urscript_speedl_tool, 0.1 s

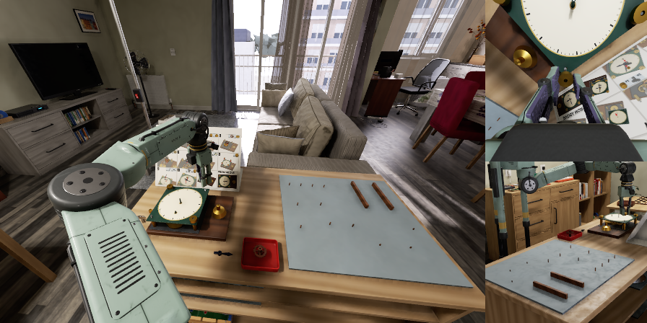R -159 472 572, 0 100 0, -71 0 70, 24. Base. Camera 605, 0 56 83, 100 0 0

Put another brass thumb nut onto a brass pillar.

speedl(in_tool([0.003, -0.002, 0.093, 0.00, 0.00, -0.25]), a=5)
rq_move(224)
set_base([0.000, 0.000, 0.00])
